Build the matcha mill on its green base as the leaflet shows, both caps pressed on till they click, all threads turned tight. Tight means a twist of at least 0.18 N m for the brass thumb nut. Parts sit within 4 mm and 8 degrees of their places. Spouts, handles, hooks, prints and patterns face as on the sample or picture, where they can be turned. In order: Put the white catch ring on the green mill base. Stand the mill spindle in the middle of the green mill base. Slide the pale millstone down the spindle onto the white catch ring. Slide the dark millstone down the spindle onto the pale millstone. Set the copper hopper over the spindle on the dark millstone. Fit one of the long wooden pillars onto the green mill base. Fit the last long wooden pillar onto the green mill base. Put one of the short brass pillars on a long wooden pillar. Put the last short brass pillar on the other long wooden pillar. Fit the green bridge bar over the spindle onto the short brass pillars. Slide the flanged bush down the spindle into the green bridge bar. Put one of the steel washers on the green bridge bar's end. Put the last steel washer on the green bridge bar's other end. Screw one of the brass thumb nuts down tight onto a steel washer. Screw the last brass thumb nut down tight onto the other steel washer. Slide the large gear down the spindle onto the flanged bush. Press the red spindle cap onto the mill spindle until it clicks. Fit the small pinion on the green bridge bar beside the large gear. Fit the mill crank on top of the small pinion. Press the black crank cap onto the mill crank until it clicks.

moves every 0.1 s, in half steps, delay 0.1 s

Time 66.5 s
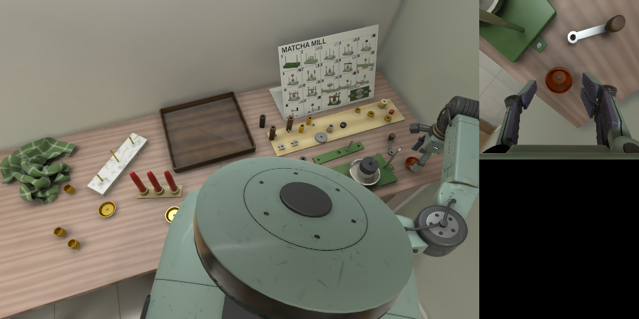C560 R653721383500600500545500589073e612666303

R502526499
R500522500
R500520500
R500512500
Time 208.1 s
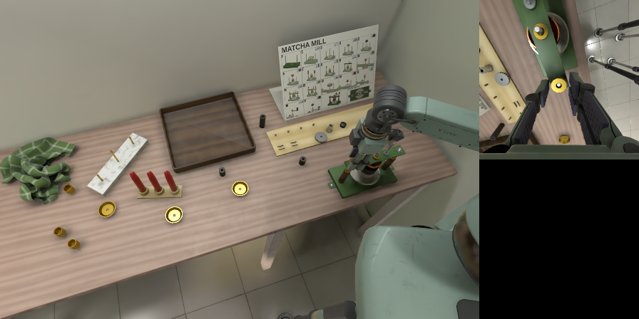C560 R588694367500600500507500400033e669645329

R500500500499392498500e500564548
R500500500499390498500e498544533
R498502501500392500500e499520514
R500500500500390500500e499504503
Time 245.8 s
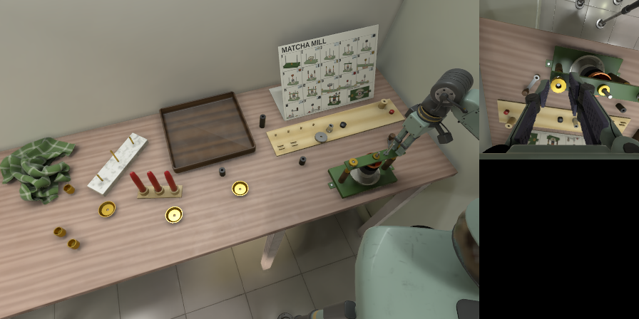C560 R627694379500600500412499453032e683662315

hold
hold
hold
hold
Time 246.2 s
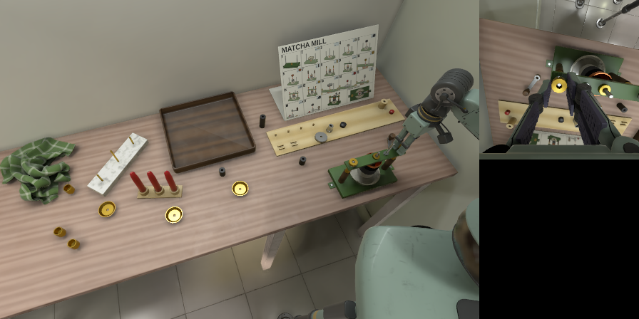C560 R628694379500600500411500454025e683662315

hold
hold
hold
R497500499500516500500
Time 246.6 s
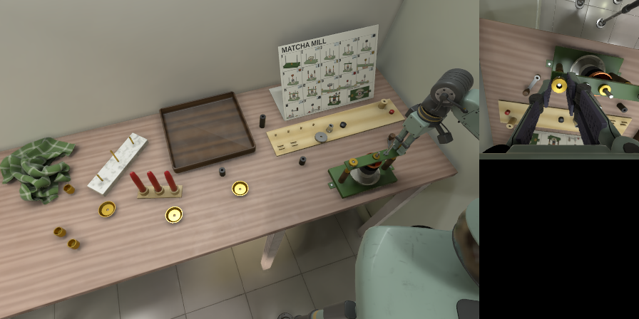C560 R628694379500600500411500454024e683662315

R497500499500556500500
R497500499500590500500
R497500499500608500500e488446470
R497500499500610500500
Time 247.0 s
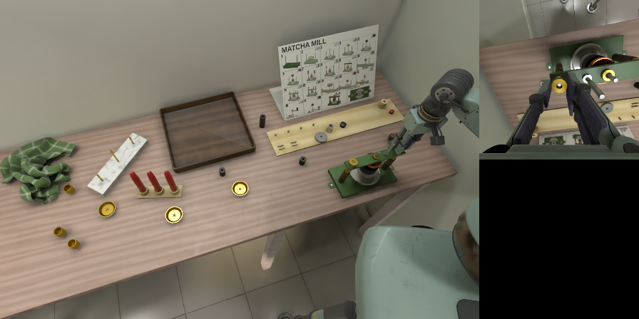C560 R628694379500600500400500496024e682658312

R497500499500612500500e488460479
R497500499500612500500e494476485
R497500499500608500500e498494497
R497500499500612500500e498494497
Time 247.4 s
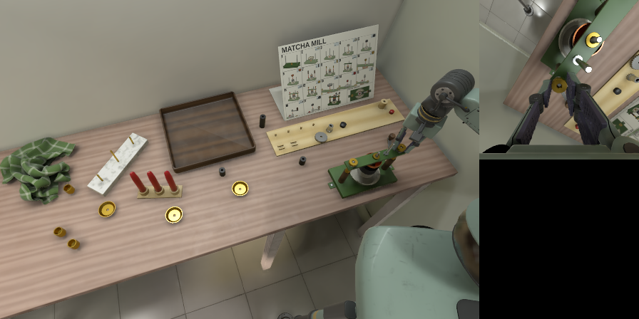C560 R628694379499600500426500567024e680650308

R497500499500612500500e500498500
R497500499500608500500e500500500
R498500501500610500500e501502502
R498500501500612500500e501504502
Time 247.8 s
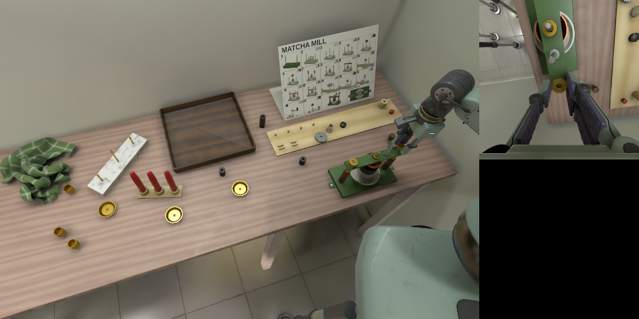C560 R628694379499600500485500599024e680649307

R498500501502612499500e502504503
R498500501502610499500e497496499
R498500501500610500500e498498501
R500500500500608500500e497494499
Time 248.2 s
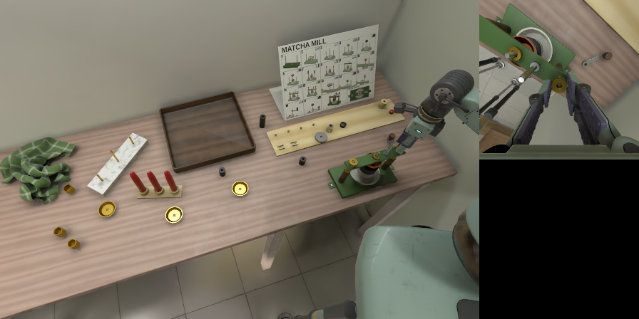C560 R627694379500600501567500574024e680649307

R500500500502612499500e498496501
R499500498502610499500e501506506
R500500500500610500500e499502503
R499500498499610498500e498498504
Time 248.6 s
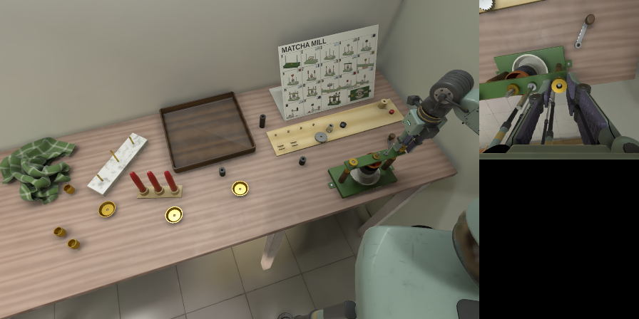C560 R627694379500600501600500505024e680650307

R499498498499610498500e498498504
R499498498500610500500e497494499
R499498498500608500500e498496501
R499498498499610498500e500502504
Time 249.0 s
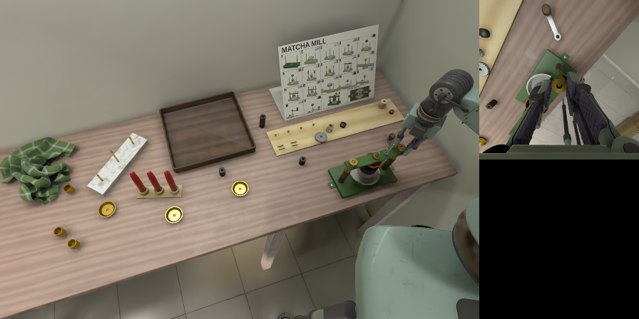C560 R628694379500600500574500433024e680649307

R499498498500608500500e498500504
R499498498500608500500e499502503
R499498498500610500500e495488496
R499498498500610500500e493484495
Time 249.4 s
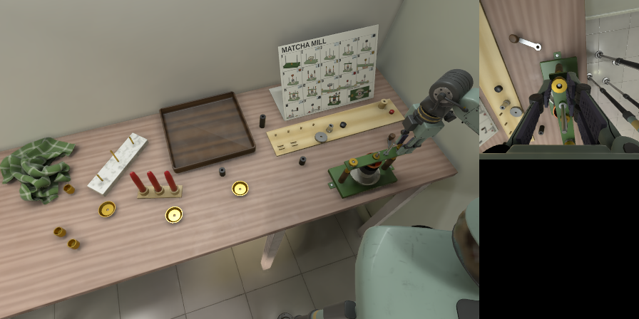C560 R628694379500600500506500400024e680649308

R499498498500612500500e492480491
R499498498500592500500
R499498498500552500500
hold
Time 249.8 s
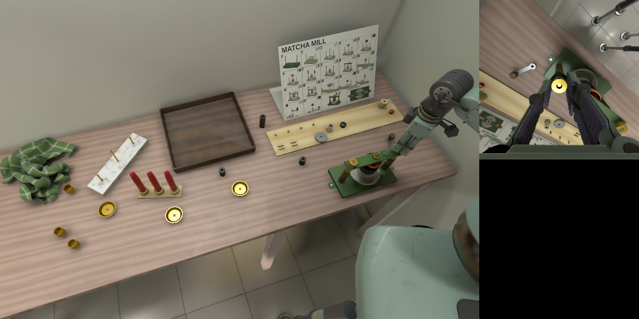C560 R628694379500600500440500420024e678645306

hold
R497498499500500500510
R497498499500500500508
R497498499500498500500
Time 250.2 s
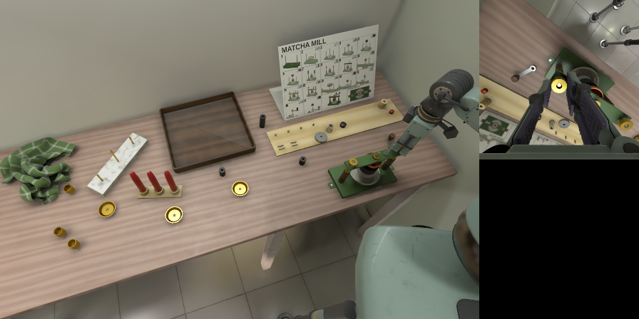C560 R628694379500600500437500422025e678644305

hold
hold
R502502499500488500500
R502502499500470500500
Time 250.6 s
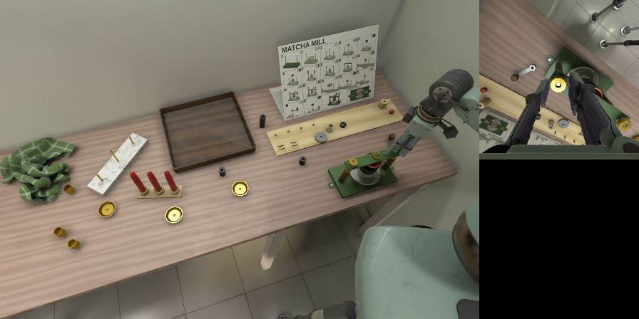C560 R627694379500600500438500421032e677644305

R500502500500438500500e515538519
R500500500500408500500
R500502500500390500500
R500500500500388500500
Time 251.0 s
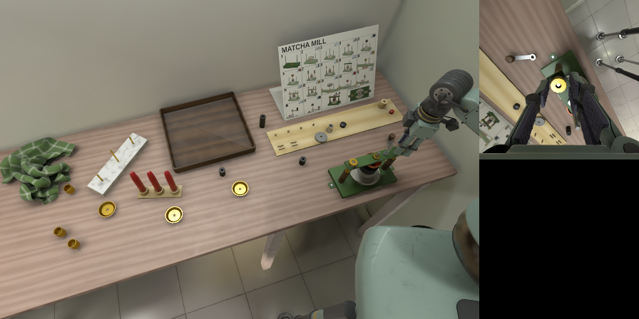C560 R627694379500600500484500401032e680651308

R500500500499388498500e506532522
R498500501499386498500e500510509
R500500500498388501500e500500500
R500500500498384501500e500494496
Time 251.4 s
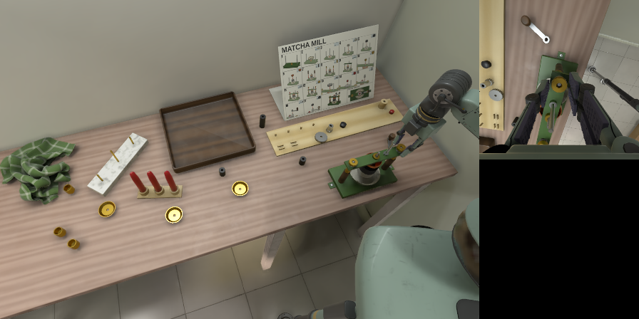C560 R627694379501600500561500421032e682658312

R500500500500386500500e501502502
R500500500500384500500e501500497
R500500500500384500500e500502500
R500500500500386500500e500502500
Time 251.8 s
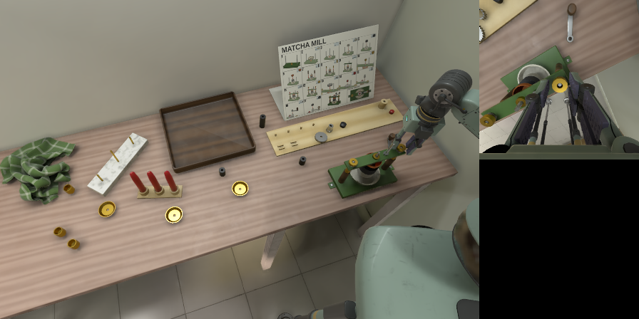C560 R627694379501600500599499489032e682658312

R500500500500384500500e501500497
R500500500500386500500e501504502
R500500500500386500500e500500500
R500500500498384501500e502502499
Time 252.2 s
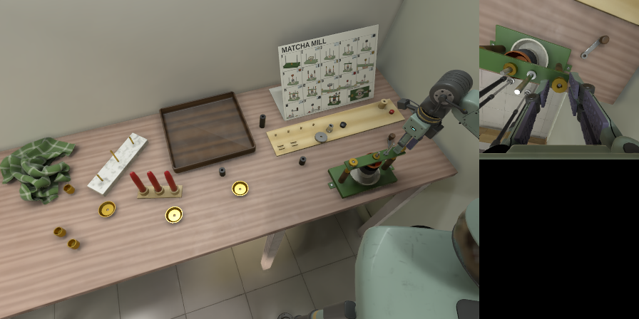C560 R627694379500600501576499565032e682658312

R500500500498386501500e500502500
R500500500500388500500e500500500
R500500500500386500500e501504502
R500500500500384500500e500500500
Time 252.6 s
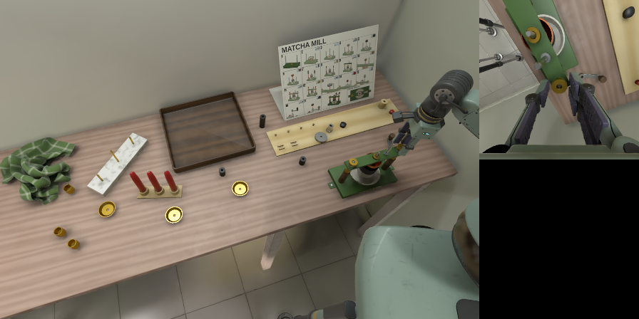C560 R627694379500600501504499600032e682658312

R500500500500386500500e498492497
R500500500500386500500e499496498
R500500500500386500500e499496498
R500500500500386500500e499502503
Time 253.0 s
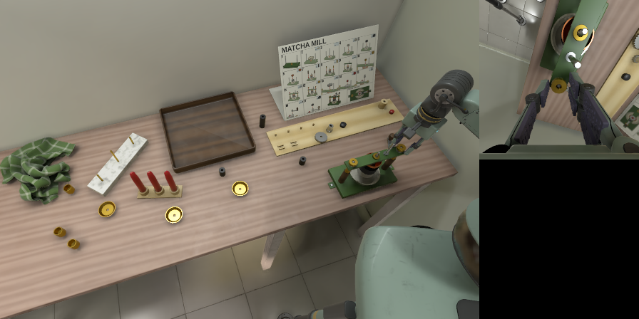C560 R627694379499600500430499572032e682658312

R500500500500384500500e499502503
R500500500498386501500e498496501
R500500500500386500500e499506507
R500500500500388500500
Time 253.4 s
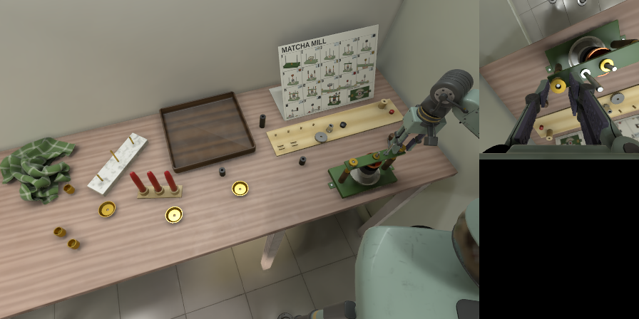C560 R627694379499600499400499498032e682658312

R500502500500422500500
hold
hold
R500498500500500500481
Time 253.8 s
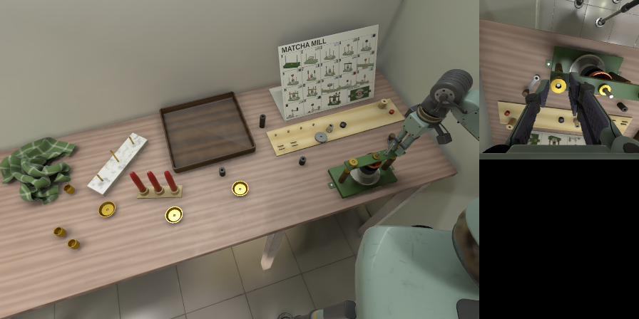C560 R627694379499600500411499455032e683663315

hold
hold
hold
hold
hold
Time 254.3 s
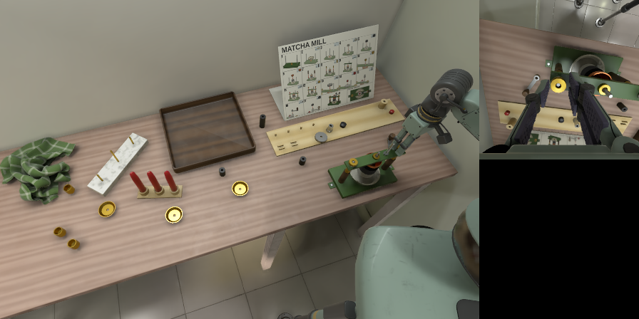C560 R627694379499600500411499455032e683663315

hold
hold
hold
hold
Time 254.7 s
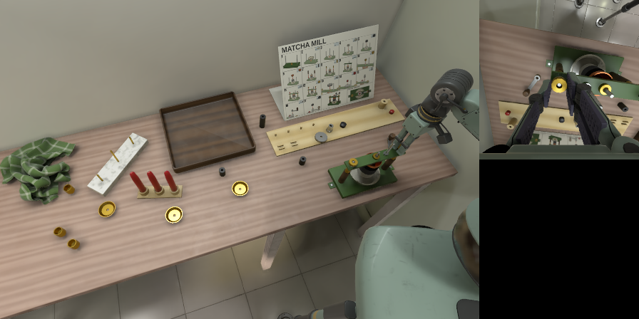C560 R628694379500600500411499455025e683663315

R499500498500502500500
R499500498500534500500e496478489
R499500498500576500500
R499500498500604500500
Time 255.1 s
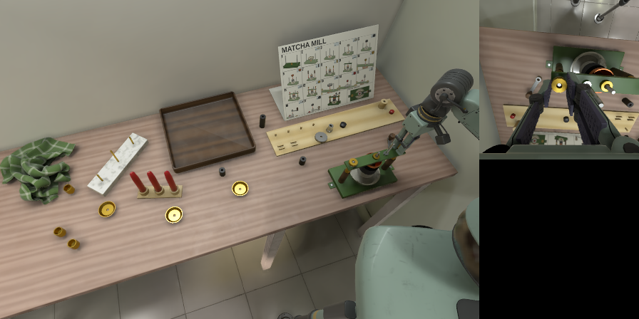C560 R628694379499600500405499470024e683661314

R497500499500610500500e486444471
R497500499500608500500
R497500499500610500500e491470484
R497500499500610500500e497490495
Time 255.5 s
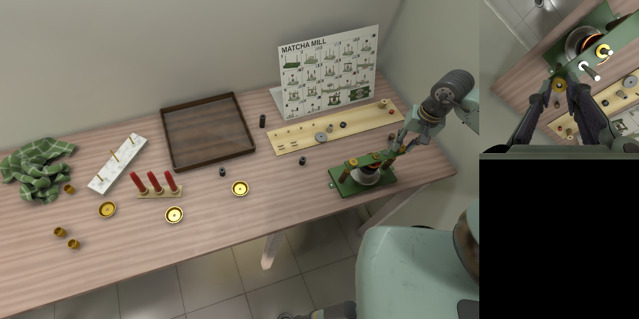C560 R628694379499600500411499545024e680651308

R497500499500608500500e499496498
R497500499500610500500e500500500
R497500499500612500500e501504502
R497500499500610500500e499502503
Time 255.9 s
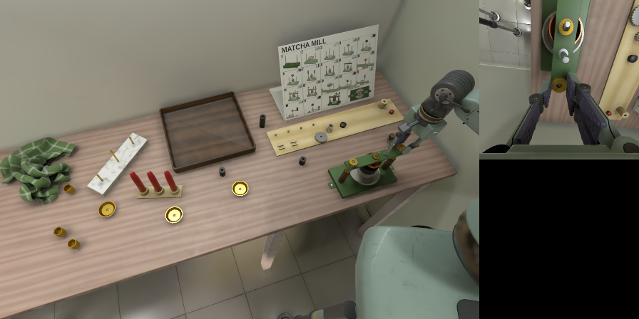C560 R628694379499600501468499595024e680649307

R497500499500612500500e500504504
R497500499500610500500e498496501
R497500499500608500500e498498504
R498500501500608500500e498496501
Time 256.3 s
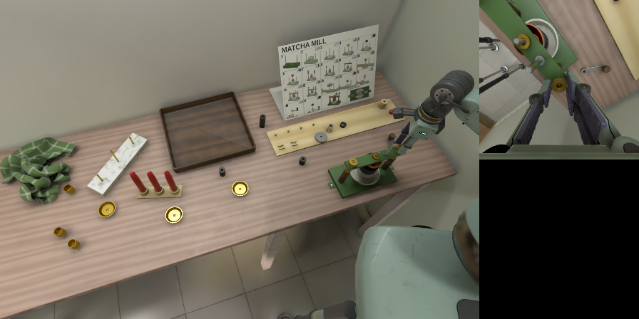C560 R628694379500600501545499589024e680650307

R498500501500608500500e499500503
R498500501500610500500e501506506
R498500501500612500500e500504504
R498500501500612500500e498496501
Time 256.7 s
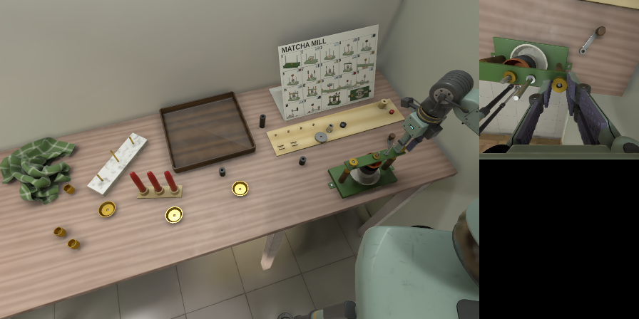C560 R628694379500600500594500533024e680650307

R498498501500612500500e499500503
R498498501500608500500e497494499
R500498500500608500500e498498501
R500498500502608499500e498498501
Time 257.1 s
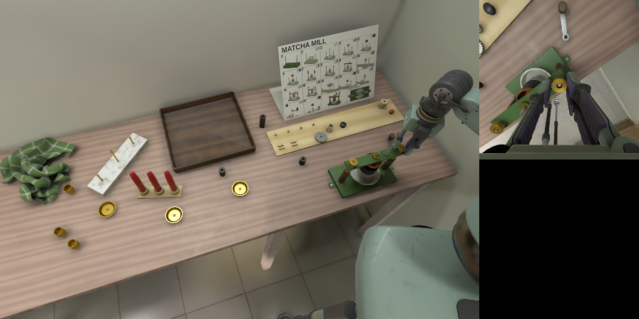C560 R627694379500600500594500465024e680649308

R500498500501610497500e499500503
R500498500499612498500e500504504
R500498500500612500500e499500503
R499498498500608500500e499496498
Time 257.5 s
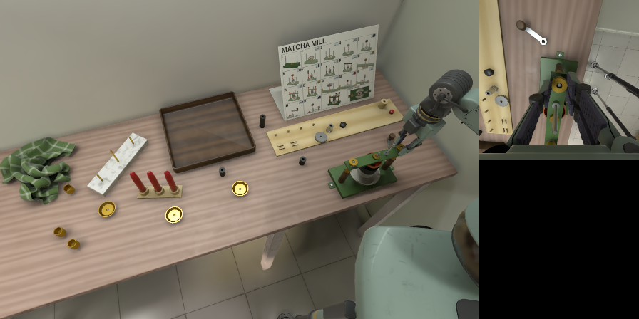C560 R627695379500600500532500405024e680650308

R499498498500608500500e492478491
R499498498500610500500e494486494
R499498498500608500500e492480491
R499498498500576500500
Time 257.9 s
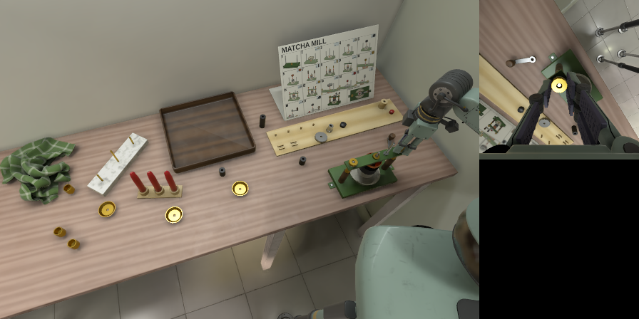C560 R627695379500600500456500410024e679647307

R499498498500532500500
hold
hold
R499498498500498500510
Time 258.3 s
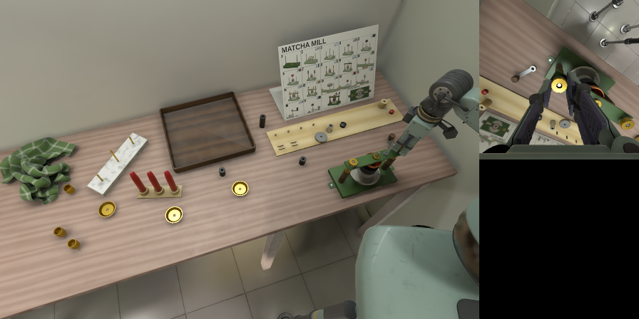C560 R627695380500600500436500423024e678645306

R499498498500498500508
hold
hold
hold
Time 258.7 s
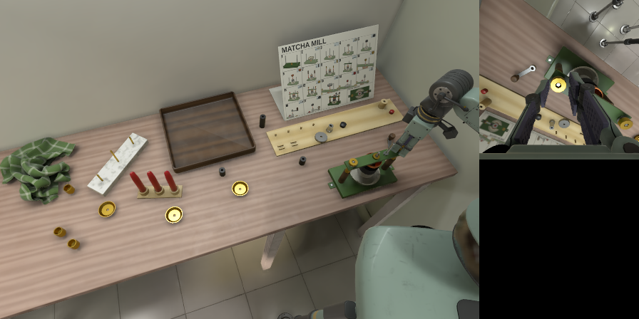C560 R627694379500600500437500423032e678645306

R500500500500488500500
R500502500500470500500
R500502500500438500500
R500502500500408500500
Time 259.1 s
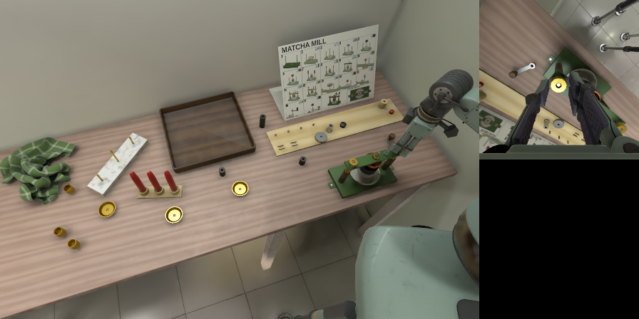C560 R627695379500600500449500414032e679646306

R500500500500390500500e518560531
R500500500500386500500
R500502500499386498500e506526515
R500500500499384498500e500504504
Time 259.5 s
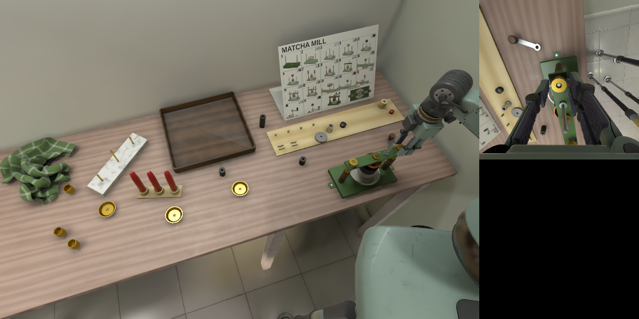C560 R627695379500600500523500403032e682657311

R500500500500388500500e499502503
R500500500498388501500e500500500
R500500500500386500500e499502503
R500500500500384500500e499498498
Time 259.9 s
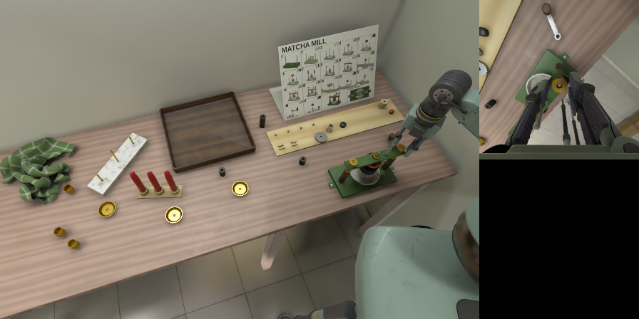C560 R627695379501600500587499451032e682658312

R500500500500386500500e501500497
R500500500500388500500e500502500
R500500500500384500500e500500500
R500500500498386501500e501504502
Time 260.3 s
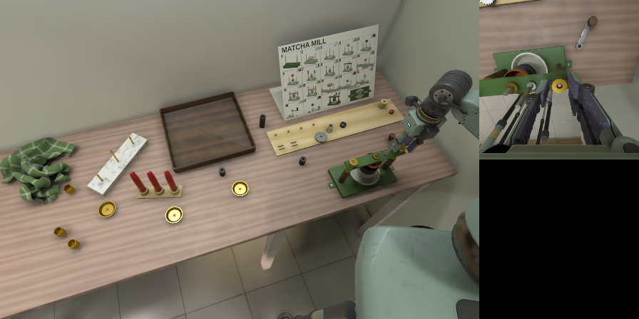C560 R627695379500600501596499529032e682658312

R500500500498384501500e500498500
R500500500500384500500e500502500
R500500500500388500500e500500500
R499500498500384500500e500500500
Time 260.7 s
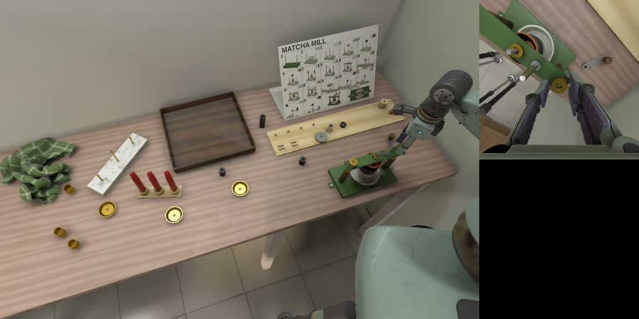C560 R627695379500600501543499590032e682658312

R500500500500386500500e499496498
R500500500500384500500e499498498
R500500500498386501500e499496498
R500500500498384501500e501504502
